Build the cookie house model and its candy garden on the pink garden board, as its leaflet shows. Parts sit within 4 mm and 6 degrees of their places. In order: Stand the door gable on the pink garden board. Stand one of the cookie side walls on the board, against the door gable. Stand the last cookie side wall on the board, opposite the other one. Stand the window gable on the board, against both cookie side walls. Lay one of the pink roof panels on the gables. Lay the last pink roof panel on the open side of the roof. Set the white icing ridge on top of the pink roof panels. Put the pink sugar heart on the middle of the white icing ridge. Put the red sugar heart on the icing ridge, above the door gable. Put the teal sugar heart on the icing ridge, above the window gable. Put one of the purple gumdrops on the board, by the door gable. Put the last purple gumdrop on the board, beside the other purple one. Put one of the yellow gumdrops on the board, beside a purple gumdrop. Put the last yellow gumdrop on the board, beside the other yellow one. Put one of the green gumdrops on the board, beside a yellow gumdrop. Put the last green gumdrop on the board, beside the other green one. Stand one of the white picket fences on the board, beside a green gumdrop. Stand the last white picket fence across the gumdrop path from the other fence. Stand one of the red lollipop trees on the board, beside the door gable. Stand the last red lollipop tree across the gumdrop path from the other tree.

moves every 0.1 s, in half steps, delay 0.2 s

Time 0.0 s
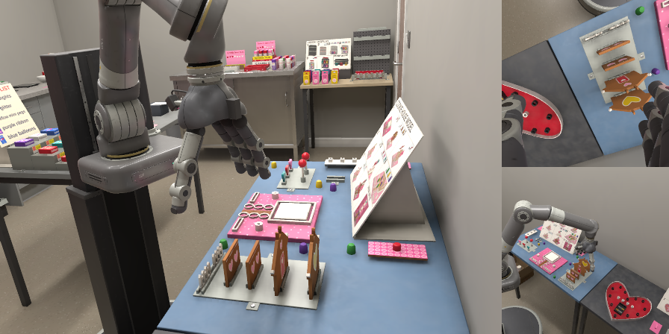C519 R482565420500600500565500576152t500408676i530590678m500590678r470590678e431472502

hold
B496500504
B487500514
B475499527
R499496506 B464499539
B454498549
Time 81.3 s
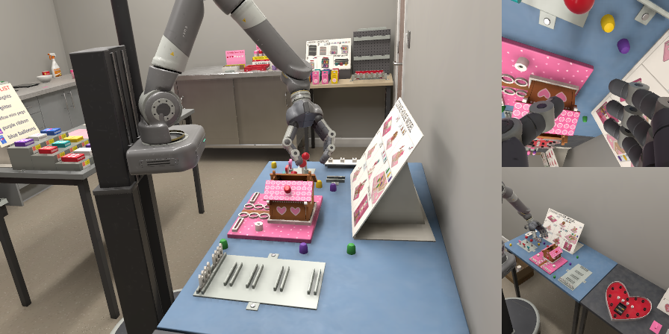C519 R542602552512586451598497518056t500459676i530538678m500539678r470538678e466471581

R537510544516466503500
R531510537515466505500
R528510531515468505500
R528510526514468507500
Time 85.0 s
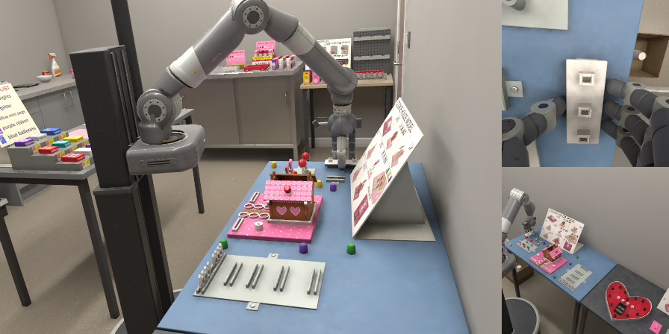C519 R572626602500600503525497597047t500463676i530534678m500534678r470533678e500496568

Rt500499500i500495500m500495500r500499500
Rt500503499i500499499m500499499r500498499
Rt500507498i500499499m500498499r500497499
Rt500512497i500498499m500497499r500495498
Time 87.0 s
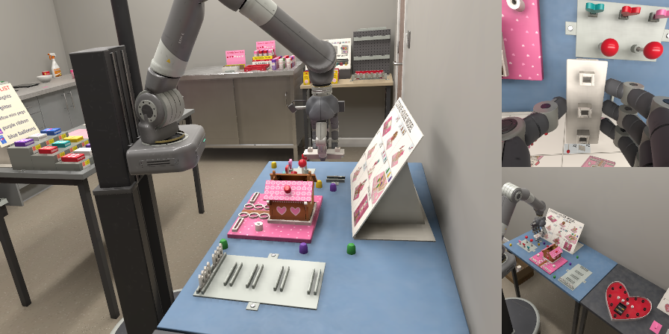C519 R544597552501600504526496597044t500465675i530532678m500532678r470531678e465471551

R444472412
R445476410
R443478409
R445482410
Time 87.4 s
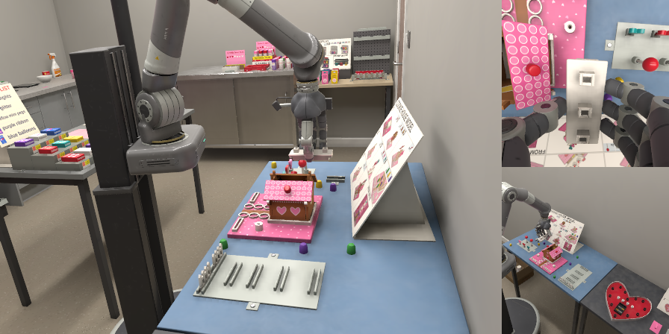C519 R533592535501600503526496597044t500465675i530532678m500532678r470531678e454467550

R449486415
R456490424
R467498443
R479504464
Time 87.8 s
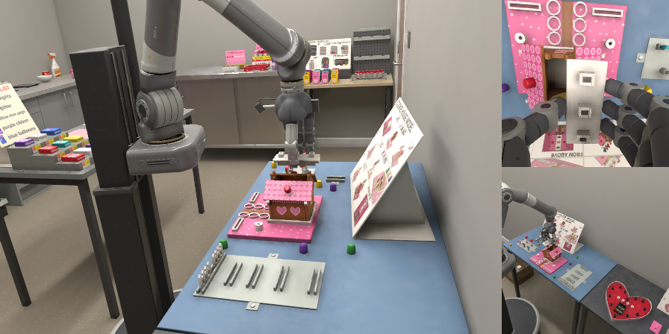C519 R522589516501600504526496597044t500465675i530532678m500532678r470531678e447465549

R491504482
hold
R500500500497502501500
hold
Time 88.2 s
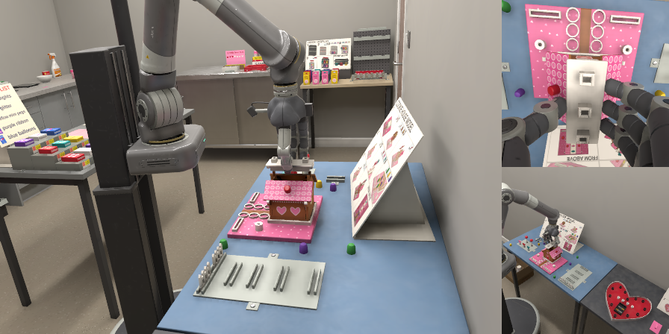C519 R519590511501600503526497596044t500465675i530532678m500532678r470531678e447465548

hold
hold
R499500502500498500500
R500502500
R500506500
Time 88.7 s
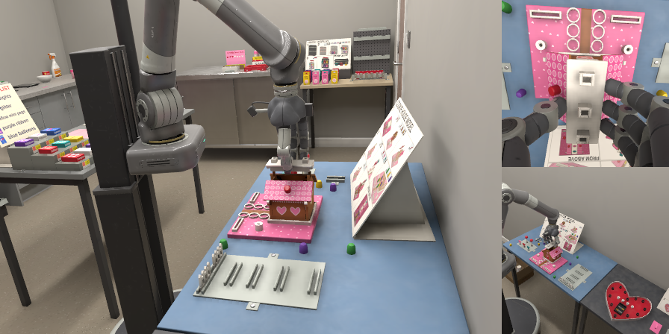C519 R519590511500600503526497596044t500465675i530532678m500532678r470531678e447465548

R500510500
R500510500
R500510500
R500510500
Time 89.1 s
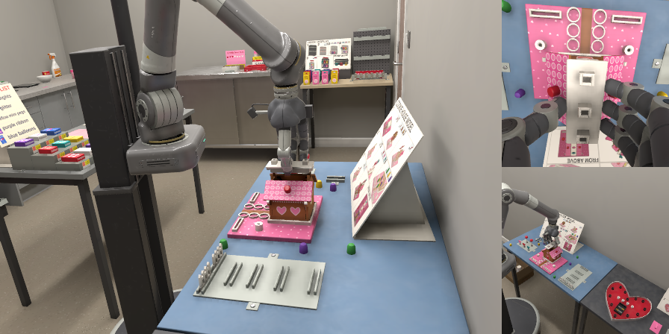C519 R519592511500600503526497597044t500465675i530532678m500532678r470531678e448466547

R499510502
R499512502
R500512500
R500508500
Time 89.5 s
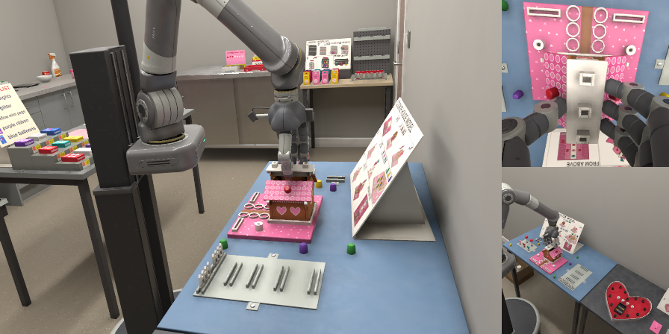C519 R519594511500600503526497597044t500465675i530532678m500532678r470531678e449466546

hold
hold
hold
Rt500509498r500495499
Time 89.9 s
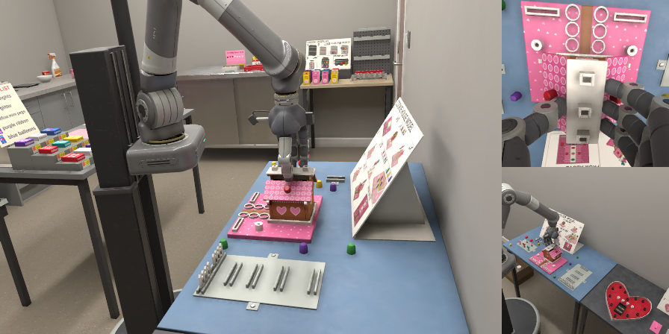C519 R519595511500600503526497597044t500465675i530532678m500532678r470531678e449466546

Rt500504499i500498499m500498499r500498499
Rt500499500i500501500m500501500r500501500
Rt500498500i500502500m500502500r500502500
Rt500497500i500503500m500503500r500503500
Rt500496500i500504500m500504500r500504500
hold
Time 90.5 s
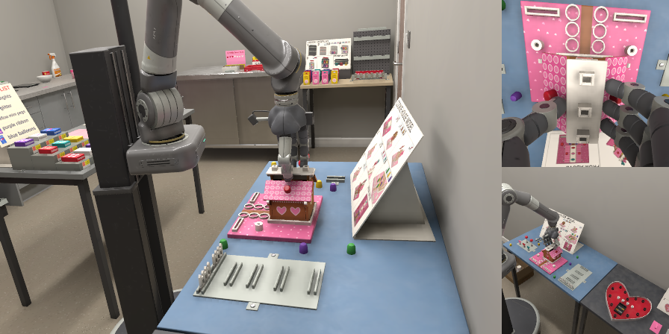C519 R519595511500600503526497597049t500462676i530534678m500534678r470534678e449466546

Rt500498500i500503500m500504500r500504500
hold
hold
hold
R500484500i500501500
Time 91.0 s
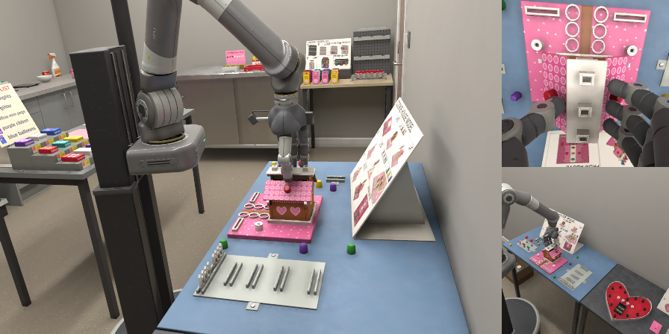C519 R519595511500600503526497597055t500460676i530538678m500538678r470538678e449466546

R500470500
R500466500
R500470500502500501500
R501482498
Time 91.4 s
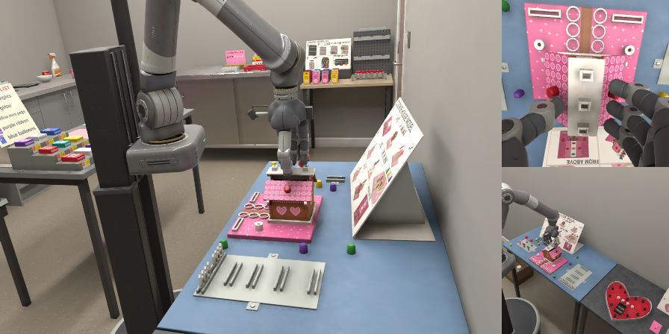C519 R519589511500600503526497597055t500460676i530538678m500539678r470538678e447465548

hold
hold
hold
hold
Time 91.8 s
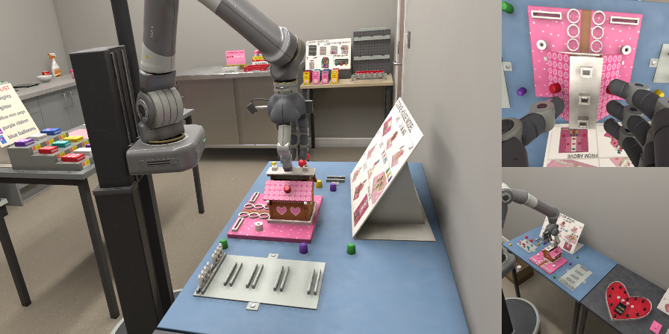C519 R519588511500600503526497597055t500460676i530538678m500539678r470538678e446465549

Rt500497501i500505501m500503501r500505501
Rt500484505i500523503m500515504r500520502
Rt500466505i500554498m500530504r500552498
Rt500454500i500570485m500543500r500571485
Rt500462496i500560477m500534497r500562477
Ri500528485m500523495r500529485
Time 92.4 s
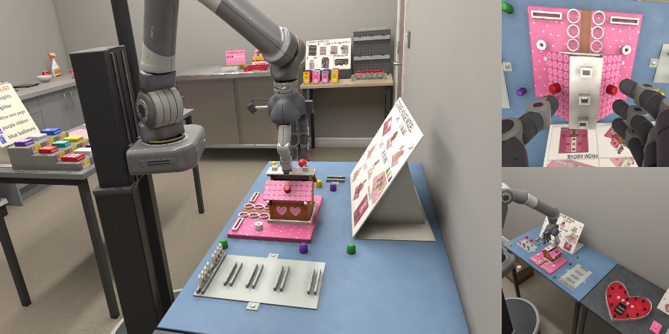C519 R519588511500600503526497597114t500431681i530589678m500568683r470588678e446465549

Ri500514489r500515488
Rt500495498i500507494r500508494
hold
R498494508t500507499m500491500
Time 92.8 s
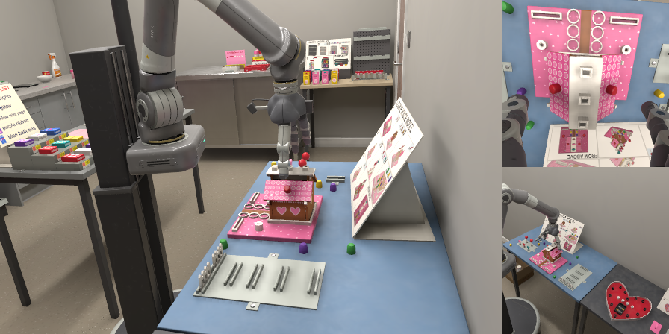C519 R519588511500600503526497597152t500409677i530621659m500590678r470623659e446465549

R499486522t500511500m500488500
R499482544t500511500m500488500
R500488571t500509499m500489499
R500500589t500508500m500489500
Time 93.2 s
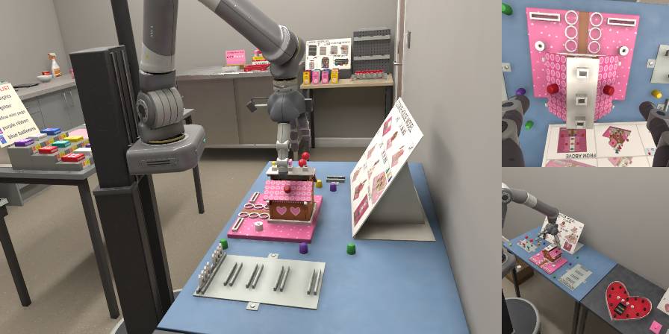C519 R519585516500600503526497597137t500418676i530624657m500578678r470624657e444464552

R504514595t500507500m500488500
R508526596501500498500t500506500m500488500
R509534595t500507499m500488500
R509538595t500507499m500488500
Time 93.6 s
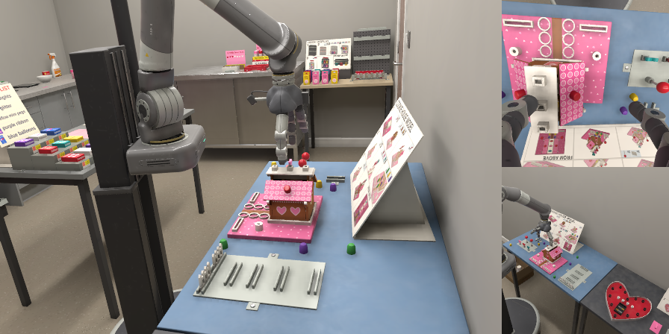C519 R520588537501600503526497596114t500427677i530624657m500564678r470624657e442463559

R510540593t500508499m500488500
R510540591t500509500m500488500
R510538593t500509500m500488500
R509536595t500510500m500488500
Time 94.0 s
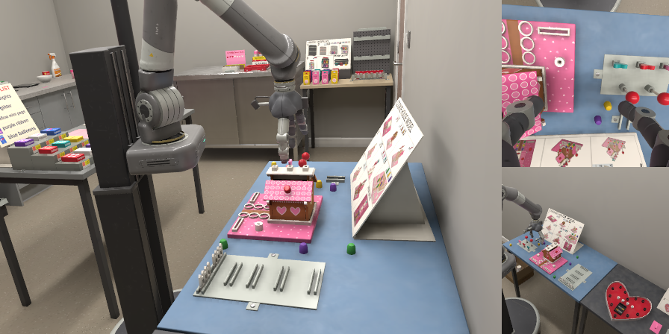C519 R522597558501600503526497596091t500435676i530624657m500550678r470624657e447463560

R509534595t500510500m500488500
R507534594t500510500m500488500
R507534594t500510500m500495500
R506534591t500512500m500495500
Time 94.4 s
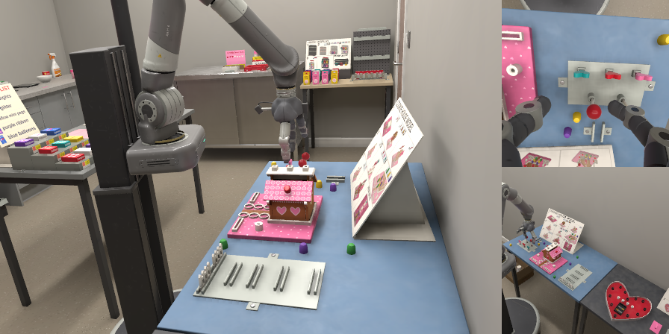C519 R524604576501600503526497596069t500445676i530624657m500537678r470624657e456466561

R505534584t500512500m500496500e547518513
R504530568t500512500e541518511
R503526546t500512500m500498500
R502516525t500503500m500495499
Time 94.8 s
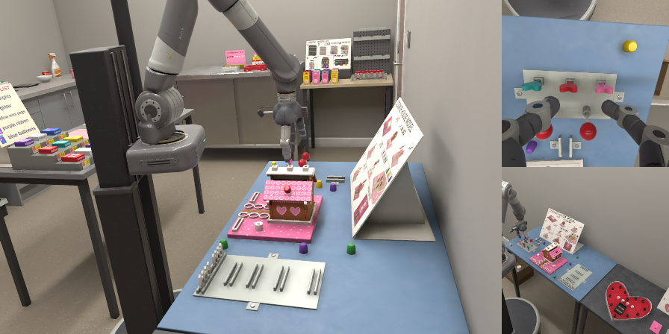C519 R525612595501600503526497596050t500457676i530624657m500530678r470624657e466470565

R500506509t500509497i500496503m500484495r500497502
Rt500502500i500501500m500499500r500500499
Rt500509498i500498502m500492498r500499501
Rt500501501i500502498m500509502r500505496
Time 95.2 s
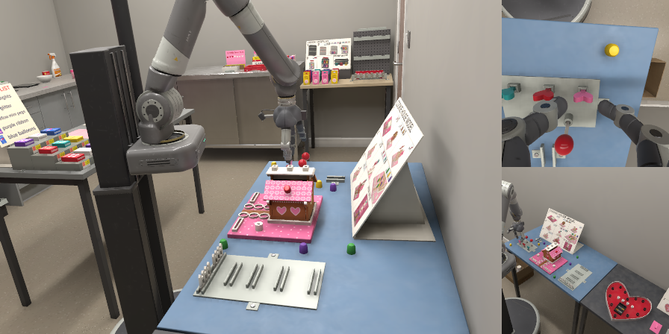C519 R525615600501600503526497596030t500467675i530623658m500520676r470620661e469471566

R500508500500502500500i500501499m500507502
R499520497
R499528497
R501526498r500502498
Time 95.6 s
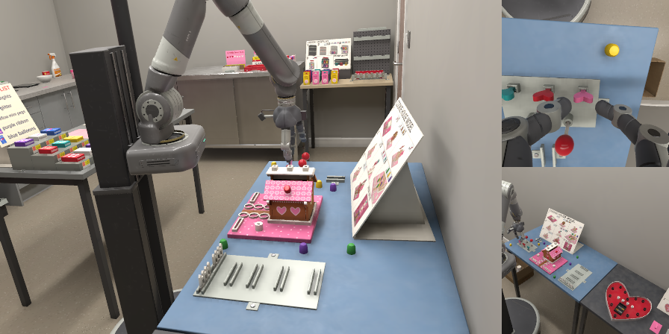C519 R525616600501600503527497596035t500469675i530624657m500527678r470623659e470472566

R500518500m500501500
Rr500502498
Rr500503497
hold
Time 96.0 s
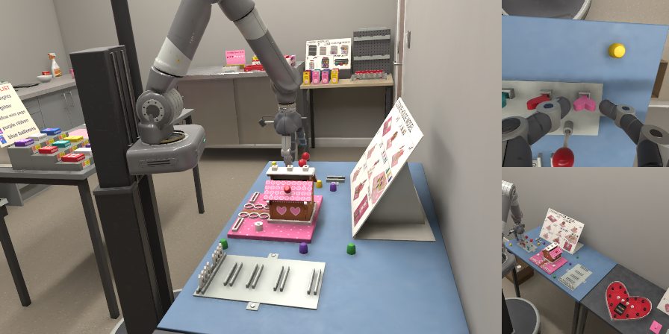C519 R525621600501600503527497596038t500468676i530625657m500529678r470622659e473473566

hold
Rt500505500m500494500r500502498
hold
hold
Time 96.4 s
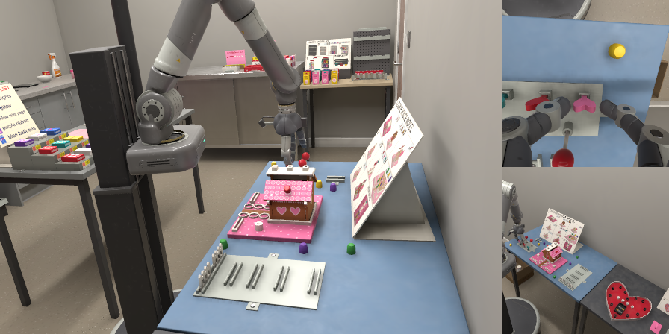C519 R525621600501600503527497596036t500469676i530625657m500528678r470622659e473473566

Rt500504500m500494500r500503497
Rt500504500m500494500
Rt500502500m500496499
Rt500506498i500495504m500490496r500501499
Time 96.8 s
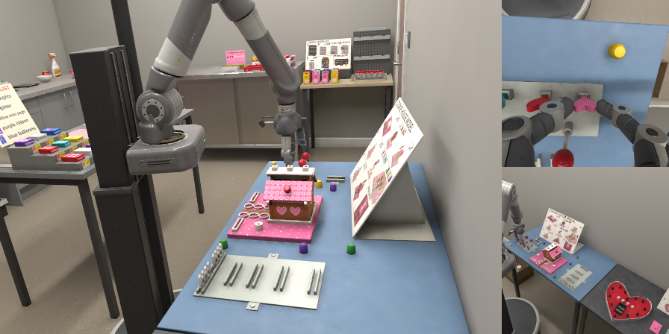C519 R525621600501600503527497596027t500473676i530625657m500523679r470621660e473473566

Rt500510496i500493506m500484493r500497503
R498490499t500511496i500493506m500483493r500493505
R499470497t500512496i500492506m500482494r500492506
R500454482i500492506m500483494r500492506
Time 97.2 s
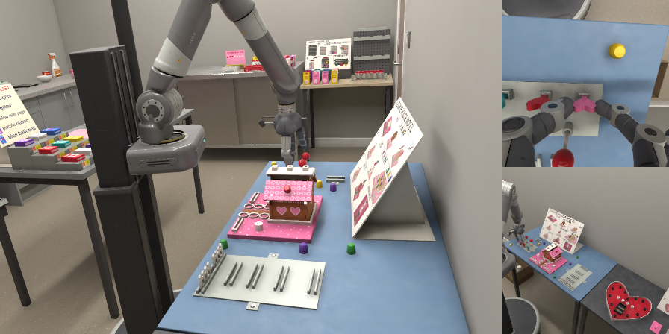C519 R525620600501600503527497596024t500474676i530619662m500521678r470617664e472473566

R498444457i500492505r500492505
R496446432t500512496i500492505r500493504
R496450414i500492505r500496502
R497454403i500492505r500494503
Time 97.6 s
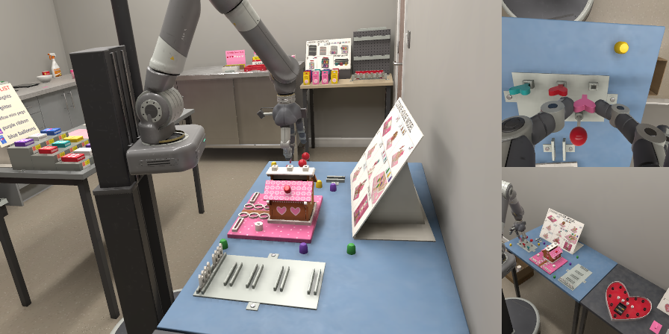C519 R524609591502600503527496596024t500474676i530609668m500521678r470606671e461468563

R496456401i500492505r500493504
R497458399i500491504
R497458399i500493503r500495502
R498458400
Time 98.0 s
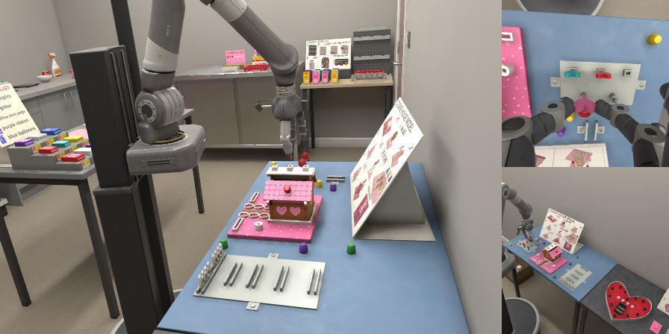C519 R523597566502600504527496596024t500474676i530598675m500521678r470599675e449464560

R498460400
R497464397i500499501r500497501
R496466396
R491470396
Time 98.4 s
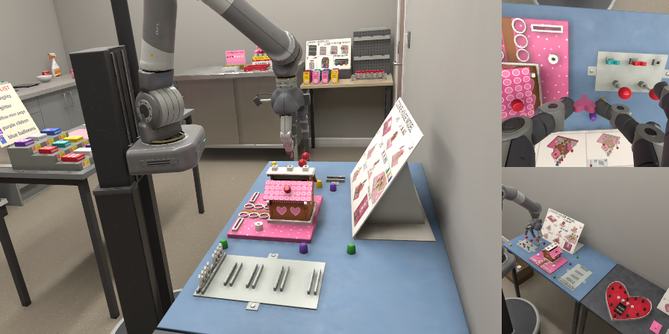C519 R523589547502600504527496596024t500474676i530595676m500521678r470596675e443463559

R489472396
R489474400497500501500
R488478408
R489486424
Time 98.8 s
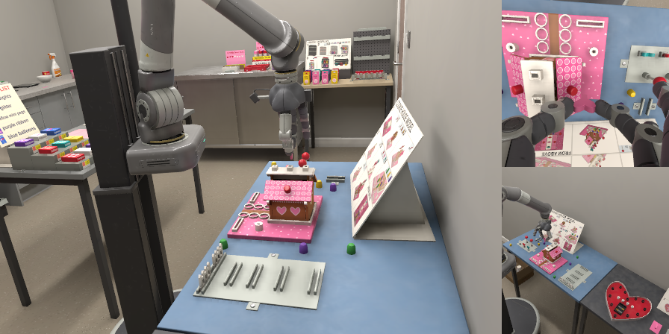C519 R521583524501600504526496596024t500474676i530595676m500521678r470594676e442463555

R493496448
R496502471
R500502491
hold
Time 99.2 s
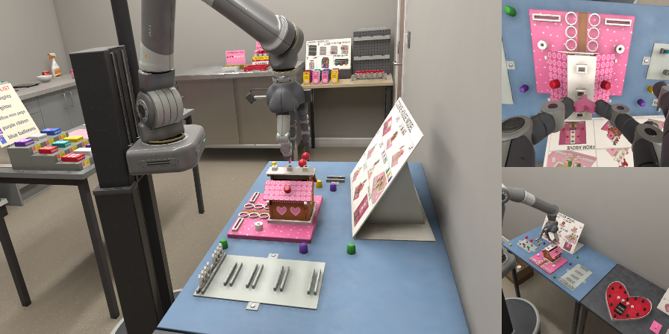C519 R519581511501600503526497596024t500474676i530595676m500521678r470594676e444464552

hold
R500500500
R500500500496500503500
R501502503491500505500
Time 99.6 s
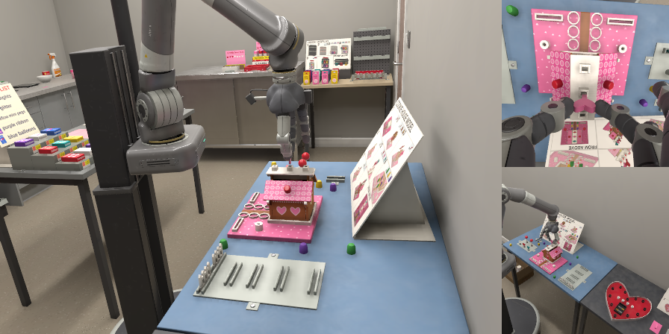C519 R519582511501600503527497596024t500474676i530595676m500521678r470594676e444464552

R503506504492500503500
R502508501
R500510500
R500512500
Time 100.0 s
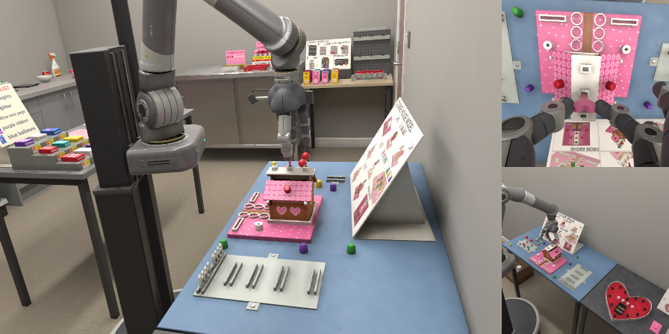C519 R519583511499600498527502596024t500474676i530595676m500521678r470594676e444464552

R500512500
R500510500
R500510500
hold
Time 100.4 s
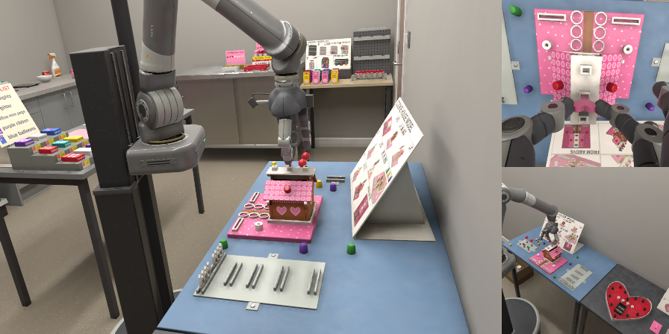C519 R519585511499600498527502596024t500474676i530595676m500521678r470594676e446464551

hold
Rm500484495
Rt500506499m500492498
Rt500499500m500499500
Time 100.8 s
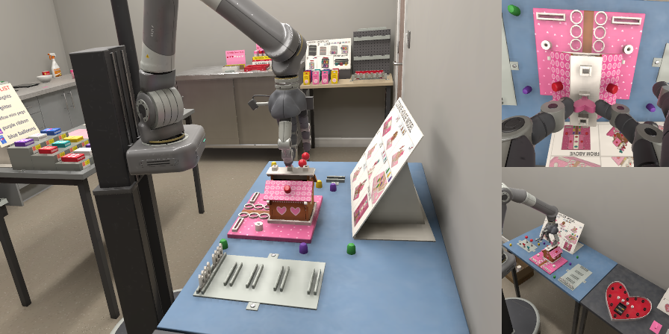C519 R519586511499600498527502596024t500474675i530595676m500522678r470594676e446464551

Rt500498500m500501500
Rt500497500m500503500
Rt500497500m500504500
Rt500496500i500510495m500506500r500510495
